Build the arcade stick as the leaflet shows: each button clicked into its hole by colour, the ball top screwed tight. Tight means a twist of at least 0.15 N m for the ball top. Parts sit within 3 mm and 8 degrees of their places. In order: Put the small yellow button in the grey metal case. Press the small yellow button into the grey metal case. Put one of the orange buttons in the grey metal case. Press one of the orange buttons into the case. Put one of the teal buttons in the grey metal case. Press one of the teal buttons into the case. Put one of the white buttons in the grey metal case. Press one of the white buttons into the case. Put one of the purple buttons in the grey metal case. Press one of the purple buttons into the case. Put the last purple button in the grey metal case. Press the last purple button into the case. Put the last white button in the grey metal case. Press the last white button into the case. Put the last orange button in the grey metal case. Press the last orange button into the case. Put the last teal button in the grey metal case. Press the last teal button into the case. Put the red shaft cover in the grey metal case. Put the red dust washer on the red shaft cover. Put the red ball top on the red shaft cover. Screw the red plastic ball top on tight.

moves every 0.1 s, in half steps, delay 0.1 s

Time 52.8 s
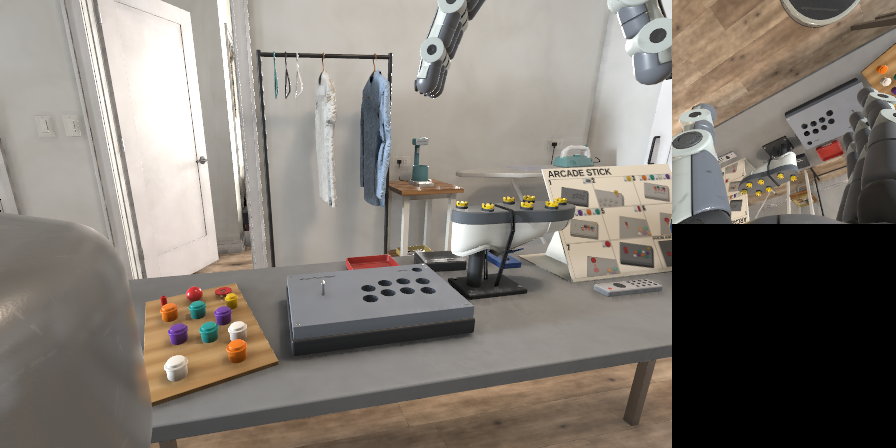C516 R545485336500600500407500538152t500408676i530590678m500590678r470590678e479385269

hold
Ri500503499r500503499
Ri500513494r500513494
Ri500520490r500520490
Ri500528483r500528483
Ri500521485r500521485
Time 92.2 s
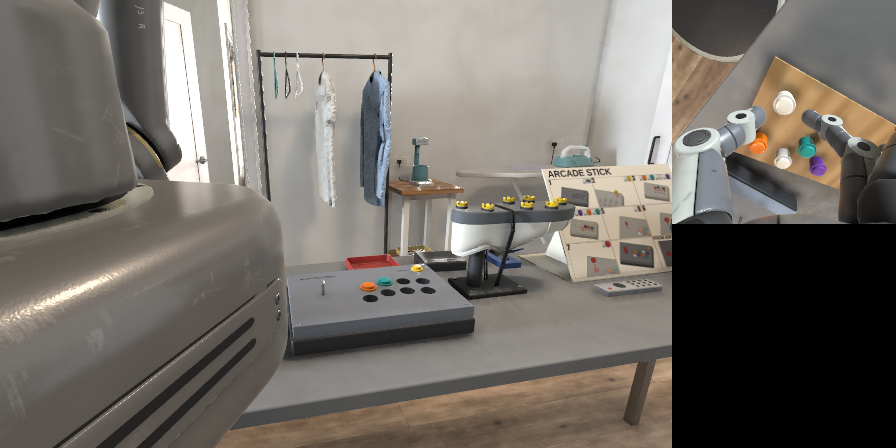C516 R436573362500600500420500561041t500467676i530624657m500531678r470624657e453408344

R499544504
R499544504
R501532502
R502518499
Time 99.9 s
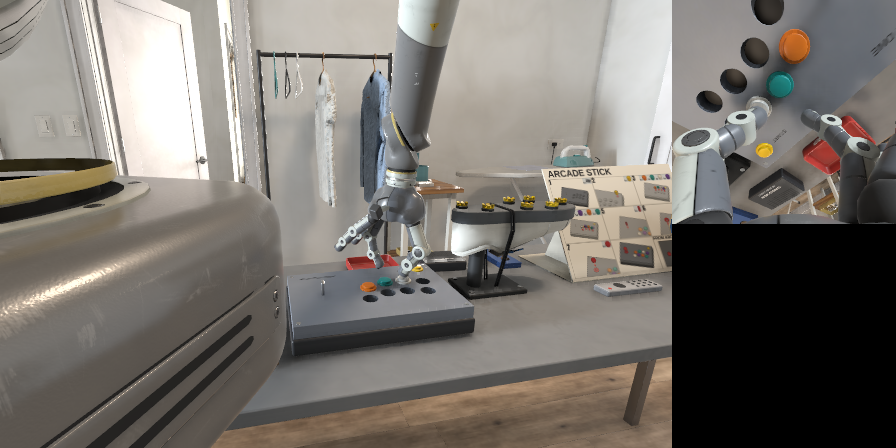C516 R529569422494600506424491564038t500468674i530623658m500530678r470623658e523438343

R496508501500498500500
R496486501497500497500
R487468497494500493500t500497502m500501500
R470456488493500491500t500499500
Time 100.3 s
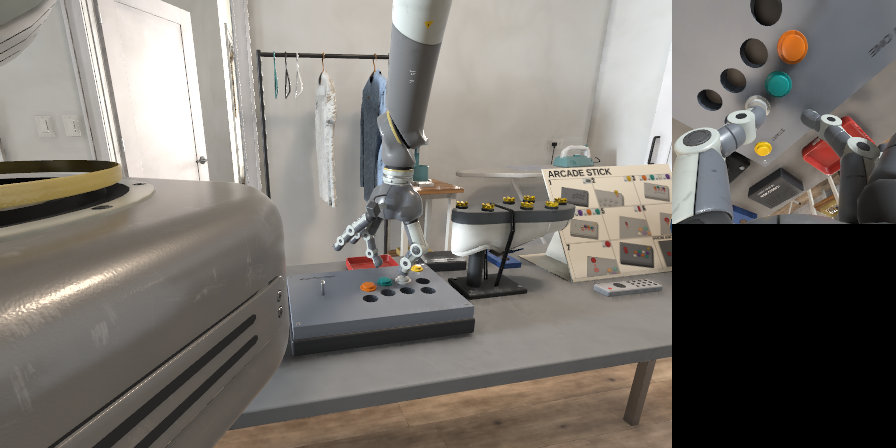C516 R528569422495600504423494564040t500467676i530623658m500530678r470623658e521436343

R447464480494500493500i500501499r500501499
R432474471497502497500t500501499
R419482464498504499500
R410486461
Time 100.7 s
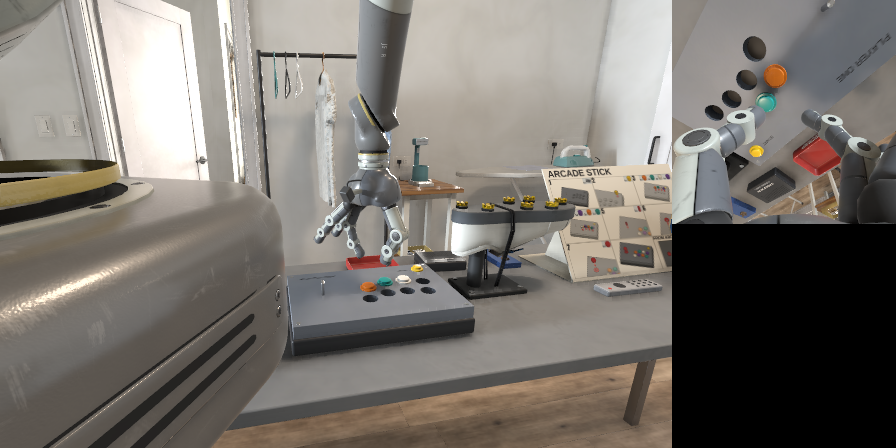C516 R516560417500600501424500565041t500466676i530624657m500531678r470624657e513426343

R404492460500504500500e464464491
R404496460e465468493
R408498459499504502500e458470497
R406500460499504502500e454474500
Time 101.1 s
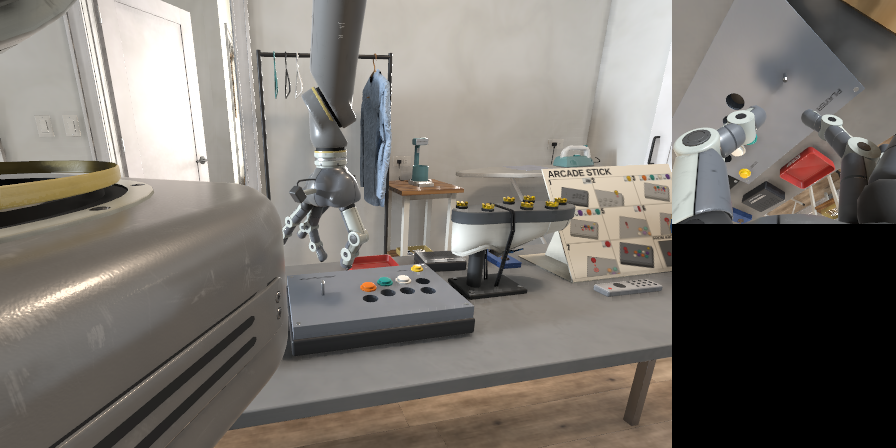C516 R495559408501600501426500567041t500467676i530624657m500531678r470624657e504417341

R406504460
R406510462500504500500
R405518466
R405522472498504501500
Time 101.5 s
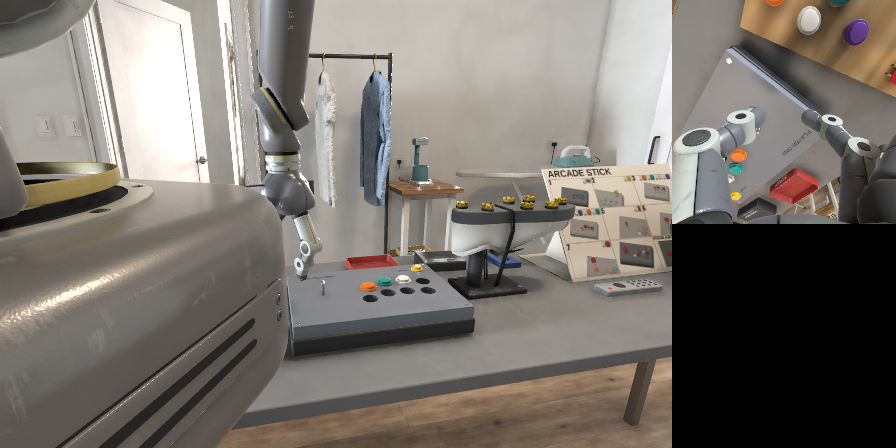C516 R474560399501600501428500569041t500467676i530624657m500531678r470624657e492412342

R403522473498504501500
R403516473500504500500
R403512471
R403512471501502502500
